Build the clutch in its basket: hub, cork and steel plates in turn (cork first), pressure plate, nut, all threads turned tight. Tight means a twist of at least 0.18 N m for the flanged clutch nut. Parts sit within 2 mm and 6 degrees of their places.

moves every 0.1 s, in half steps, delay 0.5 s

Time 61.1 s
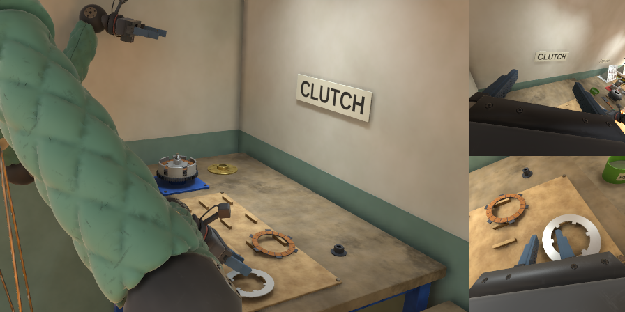C518 R512644487572564527535500406035e491576352 L445532639598518495495498400110e353619573

hold
hold
R498494499
R498482499
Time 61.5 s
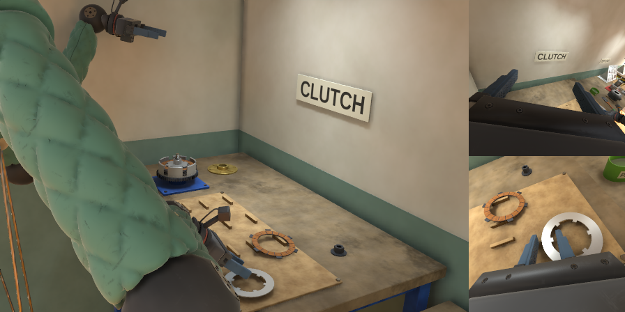C518 R512646487572564527535500406035e490577352 L445531639598518495495498400110e353619573

R497466501
R497438501
R497412501498500499500
R497396501
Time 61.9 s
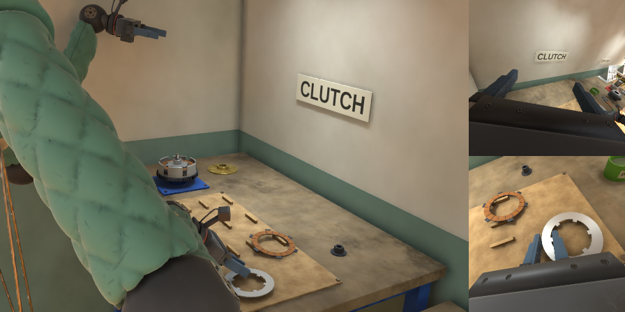C518 R512646487572564527535500406022e490576352 L445532639598518495495498400110e353619573

R494388506
R490392522
R481406544500498500500
R469438572
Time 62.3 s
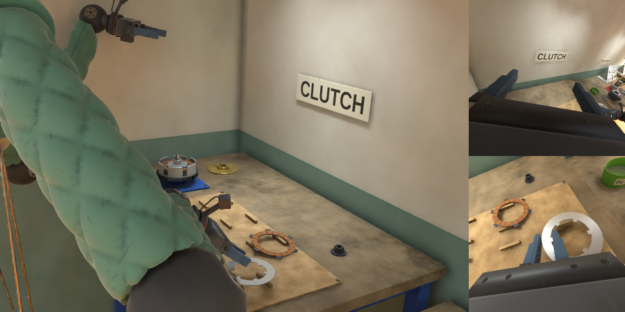C518 R512634487572564527535500406022e493572351 L445531639598518495495498400110e353619573

R462466596500498500500
R459492606500496500500
R457502605
R455506604501496498500
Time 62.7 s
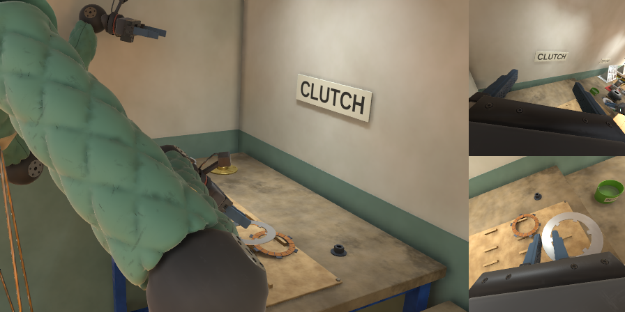C518 R511615490572564527536499407022e497569351 L445531639598518495495498400110e353619573

R455506604501496498500
R455508604500496500500
R458506603500496500500
R457506605500496500500
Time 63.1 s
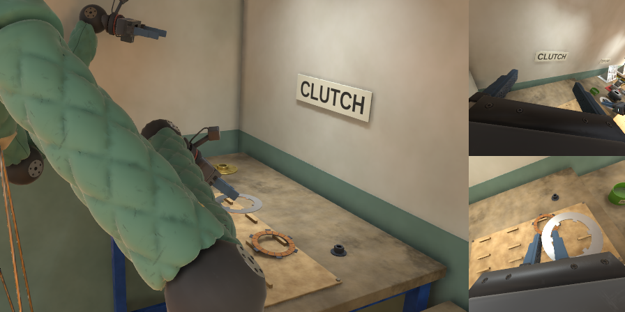C518 R504609510571564529538500407022e498582371 L445532639598518495495498400110e353619573

R458506603
R456506602500496500500
R455506604
R458506603502496501500
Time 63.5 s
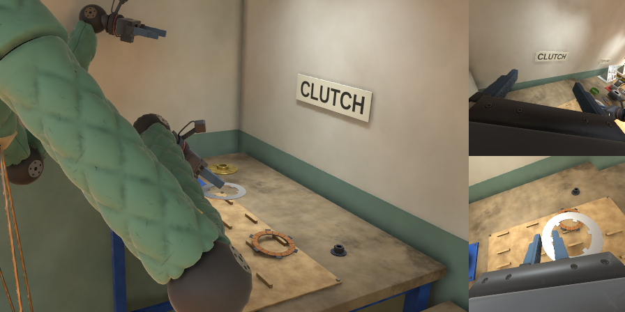C518 R495611532571564530540499408022e495595395 L445532639598518495495498400110e353619573

R458506603502496501500
R460506599500496500500
R458506603500496500500
R457508600502496501500
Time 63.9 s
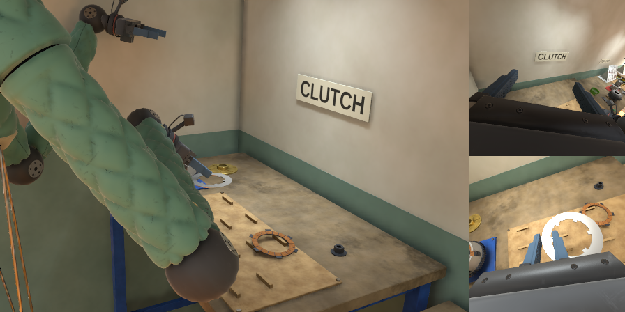C518 R485613558570564532542499409022e490604425 L445532639598518495495498400110e353619573

R459506601502496501500
R459506601500496500500
R458506598500496500500
R457504600502496501500e452490593
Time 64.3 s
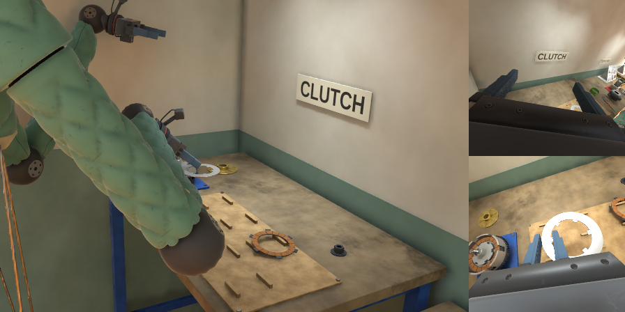C518 R477615578569564533544499410022e485605442 L444532640598518495495498400110e353619573

R458504603502496501500
R460506599500496500500
R462504596500496500500
R467502580
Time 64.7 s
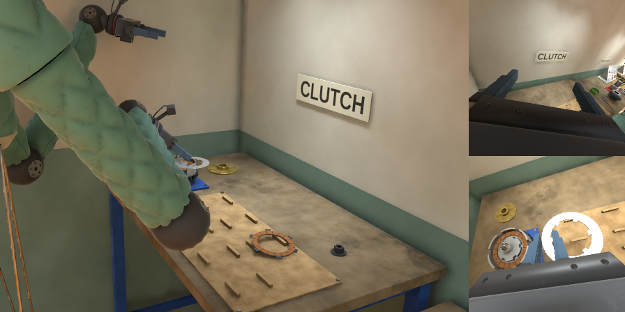C518 R467618603568564535546499411022e476604468 L445532640598518495495498400110e353619573

R474500564502498501500
R483498541
R490496524
R495496509
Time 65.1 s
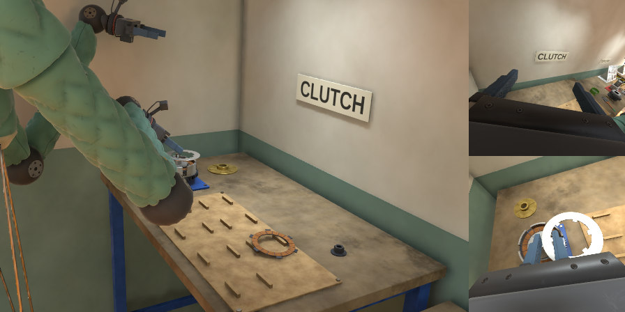C518 R460620622567564537548499412022e468602483 L444532639598518495495498400110e353619572

hold
hold
hold
hold
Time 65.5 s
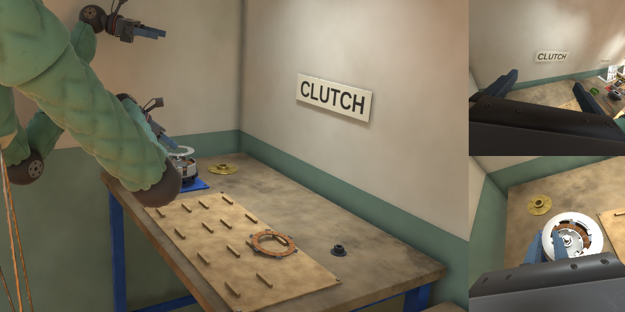C518 R454620635566565538549500413022e460598495 L445532639598518495495498400110e353619572

hold
R501496494
hold
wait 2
R500506496499500497500
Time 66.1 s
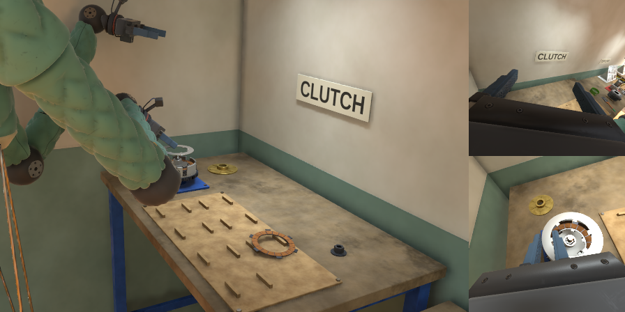C518 R454620636566565538549500413022e459597497 L444532639598518495495498400110e353619572

R500516496
R499528497499500497500
R499534497
R499532497
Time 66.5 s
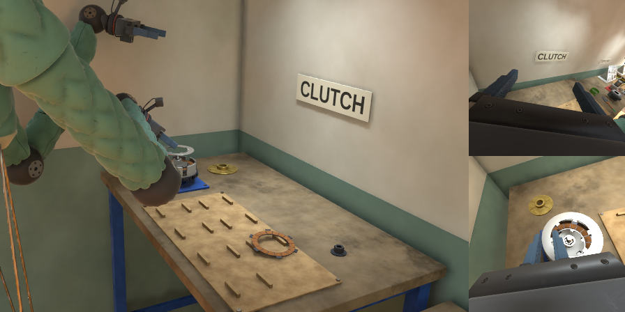C518 R454620636566565538549500413022e460597496 L445532639598518495495498400110e353619572

R499524497
R501514498
R501504498501500498510
R499498497501500498507
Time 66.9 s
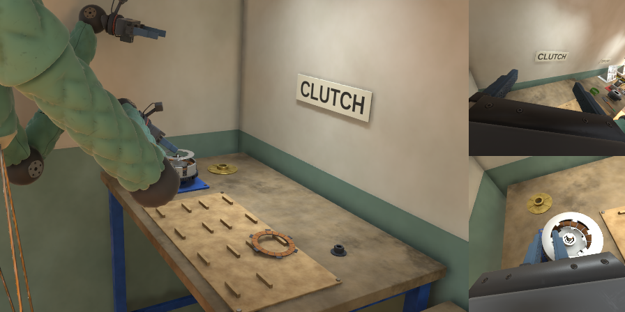C518 R454625636567564537549499413022e459598496 L445532639598518495495498400110e353619572

hold
hold
R499494497
R499484497
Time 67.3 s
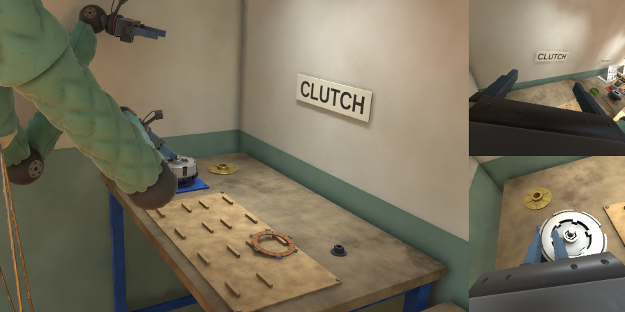C518 R455631636567564537549499413022e458599495 L445532639598518495495498400110e353619572

R499468497
R502440497
R506424490
R524436463502504504500
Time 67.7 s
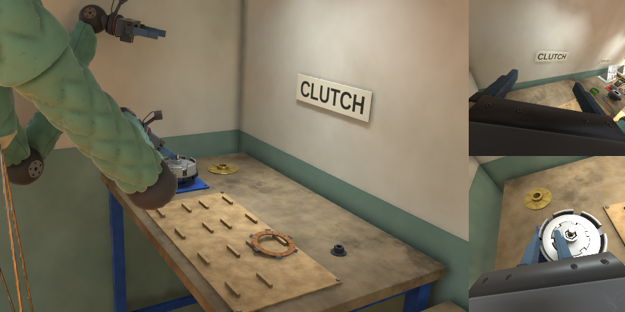C518 R454631636568563538549499413029e458599495 L444532639598518495495498400110e353619572

R547458432504506505500
R562480414504508505500
R565492406505510503500
R564498408505510503500
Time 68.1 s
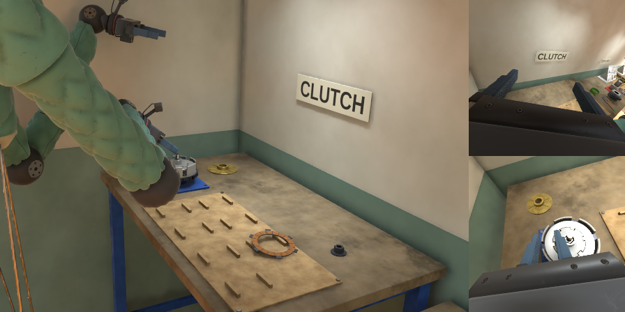C518 R455622636568563538549499413029e459598496 L445532639598518495495498400110e353619572

R564498410505510503503
R563500409504510505500e530518422
R564498408504512505500e526516420
R564498408504512505500e528512421
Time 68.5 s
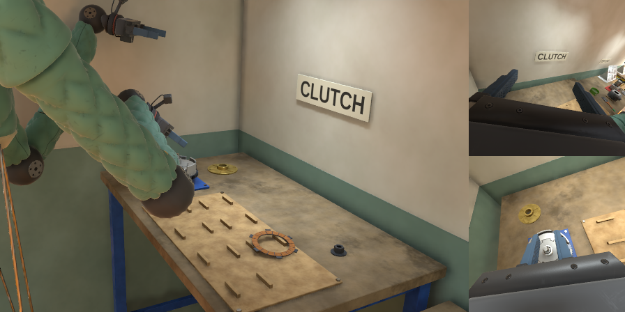C518 R466615619567564536545503411029e470601482 L445532639598518495495498400110e353619572

R564498410505510503500e531506421
R566498409505510503500e528504417
R565498409504510505500
R562498411504510505500
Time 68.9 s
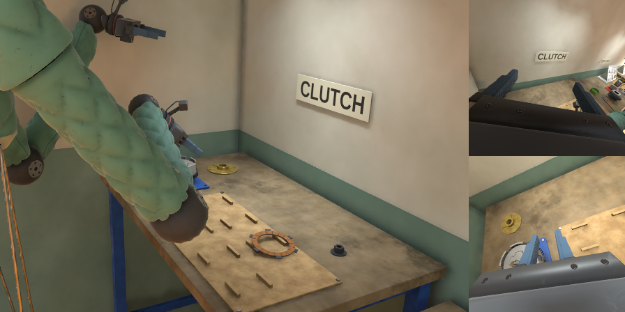C518 R480615600568565533538508408032e478605463 L444532639598518495495498400110e353619572

R563498409505510503503
R563496409505510503500
R562500411504510505500
R563504409504510505500
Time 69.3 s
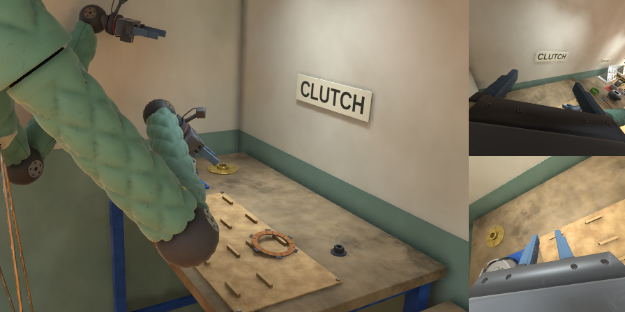C518 R492615584568566531531512406032e482606449 L445532639598518495495498400110e353619572

R561512413505508503500
R555532419503506502500
R552554428502506501500e496496428
R543572439501504503500
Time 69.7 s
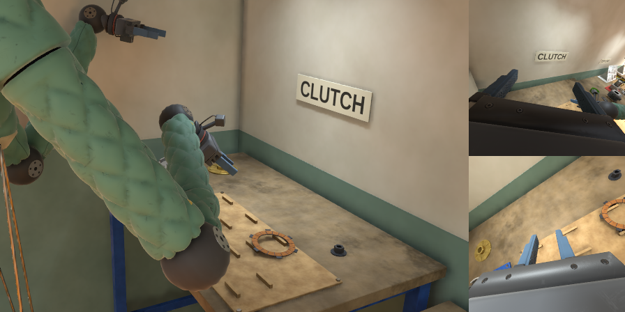C518 R507615563568568528523517404035e489604425 L445532639598518495495498400110e353619572

R535576449
R530560453
R528540456
R522518467
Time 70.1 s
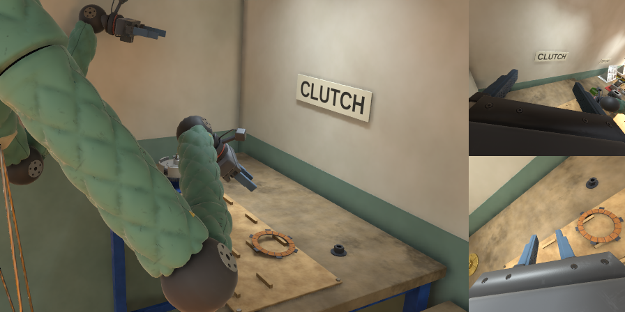C518 R520622546568568527518520404035e490602406 L445532639598518495495498400110e353619572

R513506478
R504500489
hold
hold
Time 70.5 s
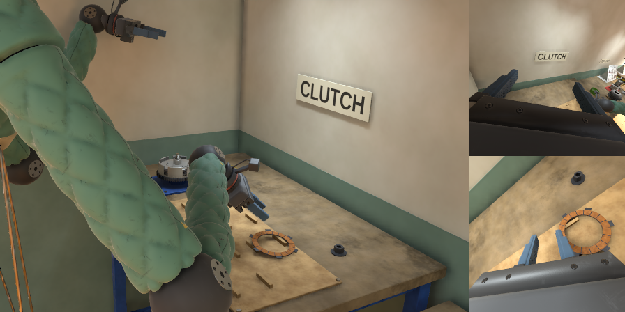C518 R526635537567569526517520404035e489601397 L445532639598518495495498400110e353619573

hold
hold
hold
hold
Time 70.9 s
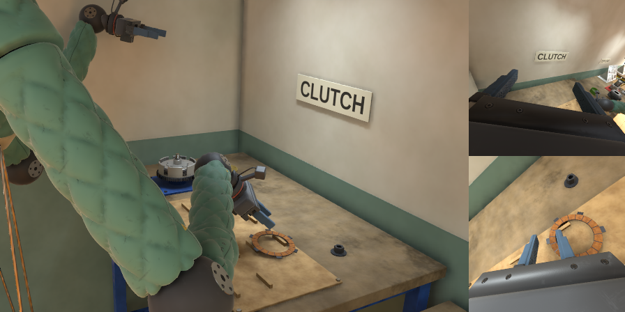C518 R529637533567569526517520404035e489600392 L445532639598518495495498400110e353619573

R497496501
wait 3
R503506499500502500500
R504514500
R506522501
R507526500
R503524499
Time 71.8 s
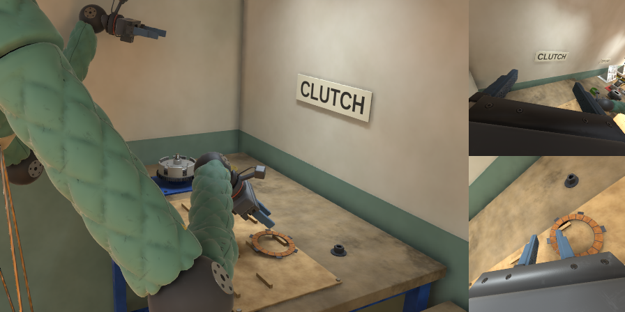C518 R529637533567569526517520404035e489600392 L445532639598518495495498400110e353619573

R500518500
R498510499501502498500
hold
R498498499500500500500
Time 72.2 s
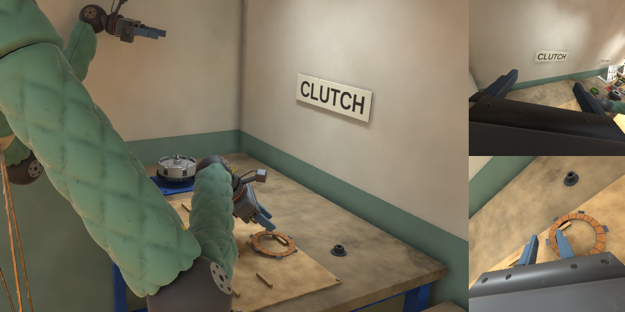C518 R530641533568569526516520403035e488600393 L445532639598518495495498400110e353619573

R498498499
R498498499500500500465
hold
hold
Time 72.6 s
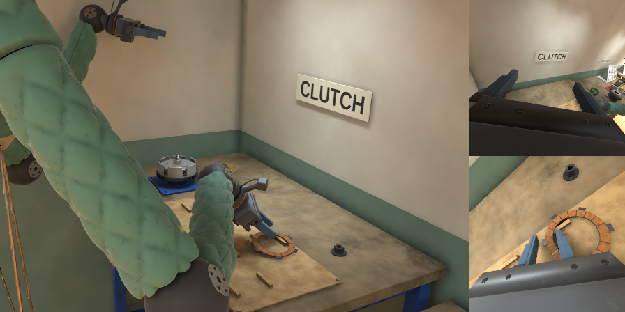C518 R531644533568569525516520403035e488601393 L445532639598518495495498400110e353619573

hold
R498490499
R498478499
R498456499
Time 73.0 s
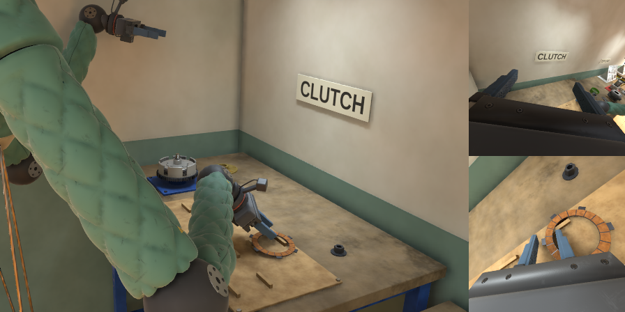C518 R530645533568569525516520403027e487601393 L445532639598518495495498400110e353619573

R498430499
R498410499
R498396499
R493392508
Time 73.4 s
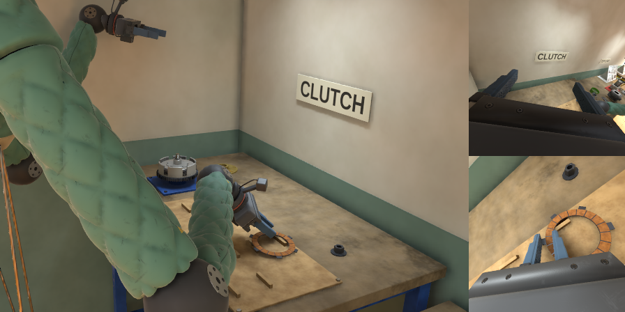C518 R530644533568569525516520403022e488601393 L445532639598518495495498400110e353619573

R480398526498498499500
R463424548498494496500e511506564
R448456569498492496500
R438482582499492497500
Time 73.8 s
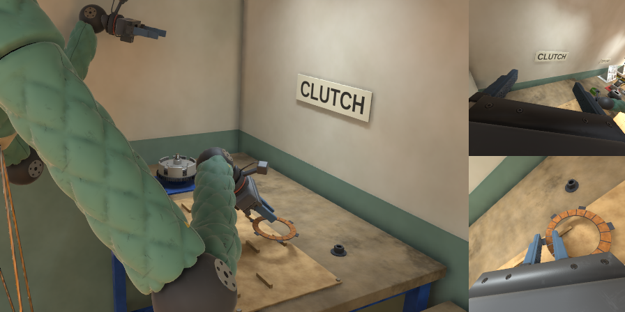C518 R530631533568569526516520403022e491598393 L445532639598518495495498400110e353619573

R436498585499492497500
R435506587498492496500
R432510588498490496500
R433508586499490497500
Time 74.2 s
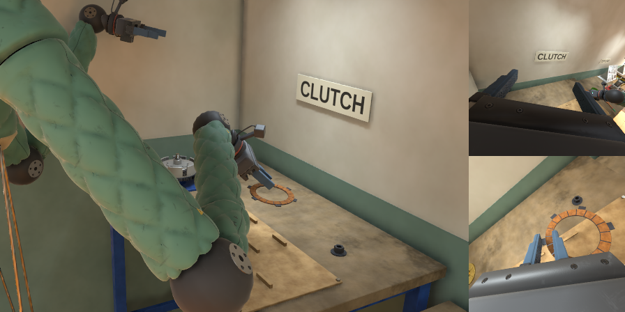C518 R525611541568568527519519404022e495597405 L445532639598518495495498400110e353619573

R435508582499492497500
R433508586499492497500
R437508584499490497500e469510588
R435508582498490496500
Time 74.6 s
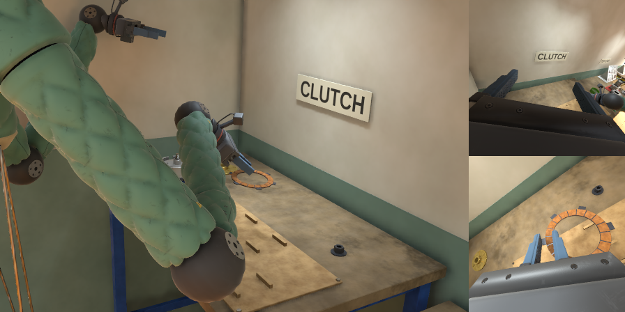C518 R512611559568567529525517405022e492602424 L445532639598518495495498400110e353619573

R435508582498490496500
R437508583499492497500
R434508584499492497500
R435508582499490497500
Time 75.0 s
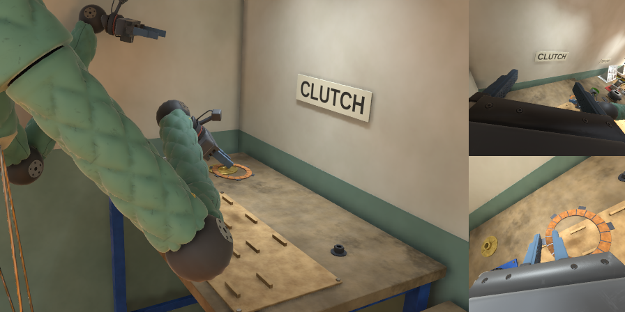C518 R498613578568566533531515406022e486604442 L445532639598518495495498400110e353619573

R435508582499490497500
R437506584499490497500
R435508582499492497500
R436506581499492497500
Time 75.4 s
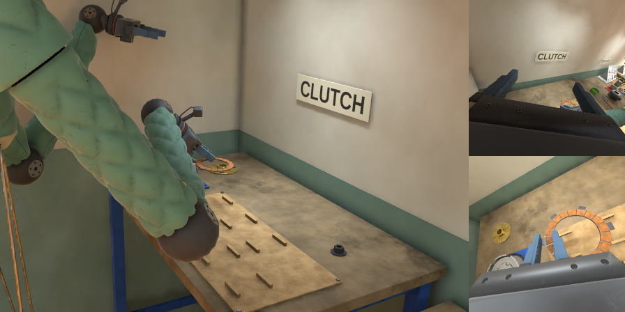C518 R484616597567565536537513408022e479605460 L445532639598518495495498400110e353619572

R435506582499490497500
R443504573499492497500
R451502559
R466498542500498500500
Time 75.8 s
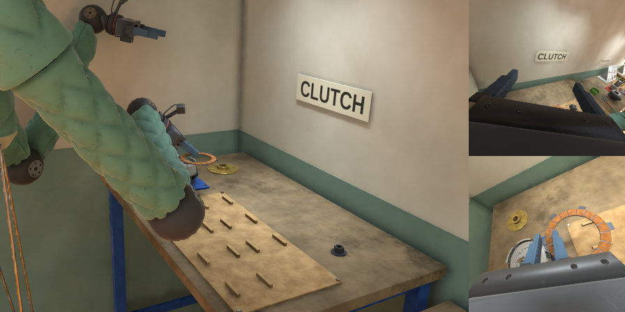C518 R471618615566564540544511411022e471603476 L444532640598518495495498400110e353619572

R478496526500498500500
R488496512
hold
hold
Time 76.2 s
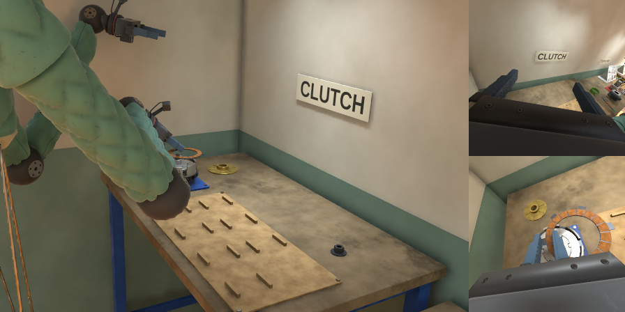C518 R458620632565563543549509413022e463599491 L444532640598518495495498400110e353619572

hold
hold
hold
hold
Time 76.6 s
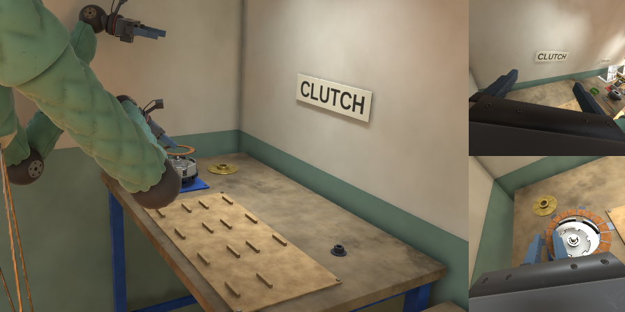C518 R454620638565563543549509413022e460598495 L445532639598518495495498400110e353619572

R500496496
hold
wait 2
R499506497
R499516497501500498500
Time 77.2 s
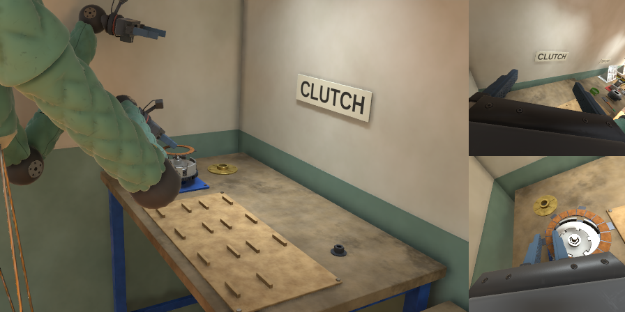C518 R454620638565563543549509413022e460598495 L444532639598518495495498400110e353619572

R499526497
R499532497
R499530497
R499522497
R499512497
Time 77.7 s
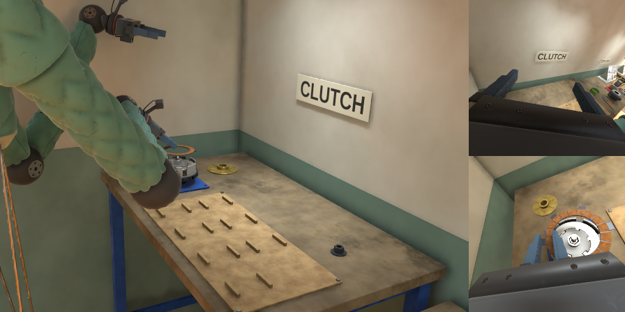C518 R454621637565563543549509413022e460598495 L445532639598518495495498400110e353619572

R499506497500500500510
R500500496500502500508
hold
R499498497
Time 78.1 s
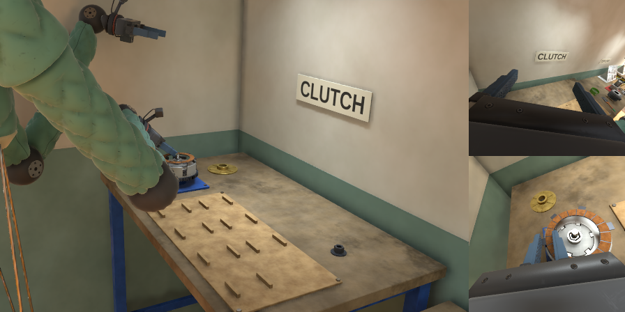C518 R454629637565562543549509413022e458600494 L445532639598518495495498400110e353619572

R499496497
R499484497
R501468498500498500505
R509446505500494500500
